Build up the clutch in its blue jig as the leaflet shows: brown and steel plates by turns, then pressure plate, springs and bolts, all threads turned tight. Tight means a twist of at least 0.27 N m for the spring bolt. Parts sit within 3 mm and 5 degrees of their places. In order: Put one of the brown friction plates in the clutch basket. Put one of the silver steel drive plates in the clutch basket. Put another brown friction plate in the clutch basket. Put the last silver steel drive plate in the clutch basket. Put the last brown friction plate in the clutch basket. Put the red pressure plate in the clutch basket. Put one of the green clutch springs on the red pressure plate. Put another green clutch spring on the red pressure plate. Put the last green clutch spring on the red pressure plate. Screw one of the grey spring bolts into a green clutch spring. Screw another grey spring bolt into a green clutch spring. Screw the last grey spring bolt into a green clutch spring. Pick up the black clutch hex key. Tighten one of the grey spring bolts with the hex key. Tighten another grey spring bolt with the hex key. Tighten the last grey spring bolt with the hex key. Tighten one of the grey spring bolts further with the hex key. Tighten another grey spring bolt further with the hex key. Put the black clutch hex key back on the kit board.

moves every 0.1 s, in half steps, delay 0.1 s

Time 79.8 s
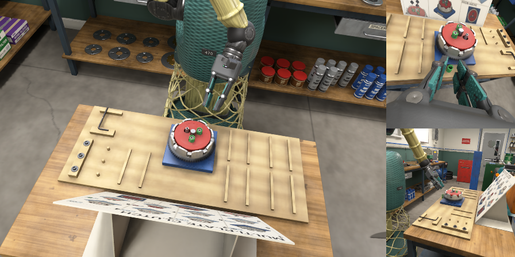C551 R528662411468567434410500544024e474533480

hold
hold
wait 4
R498504498496500503503
R495510493490498503500
R490518487483498509500
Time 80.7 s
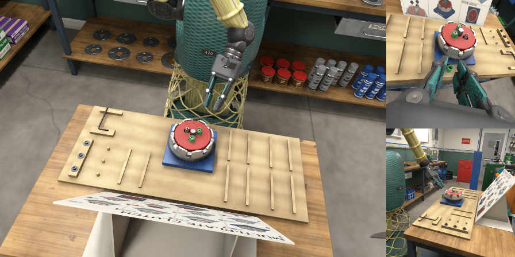C551 R528662410467567433410500544025e475533480

R486522484479500511500
R487522484481500509500
R489522481487500506500
R489518483
R492514485
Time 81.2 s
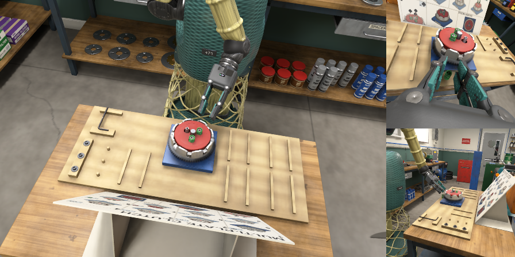C551 R525667406463554424410500543027e488535476

R494510489
R497508492
R497504496
hold
hold
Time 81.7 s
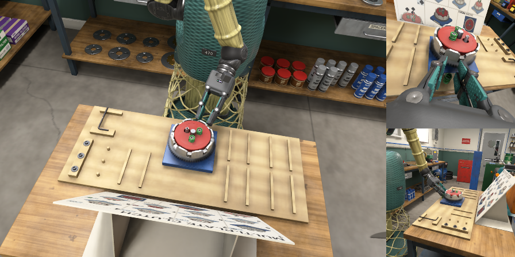C551 R523670403463553424410500543027e489536473

hold
R502500500500500500484
hold
hold
hold
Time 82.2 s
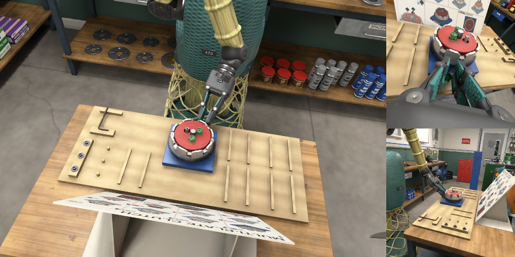C551 R523670403463553424410500543016e489536473

R500496500e490500499
R500488500
R498472498500498500500
R497450496500496500500
R493430493500492500500e443470555
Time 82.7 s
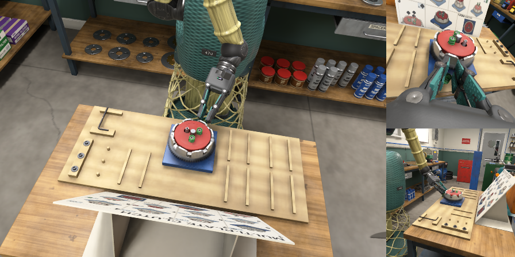C551 R523666403464553423409500542016e487535475

R488412486500486500500e419468566
R480414477500476500500e399474567
R475426469500464500500e379490558
R468452458500454498500e356512539
R460478449500446498500e337536516
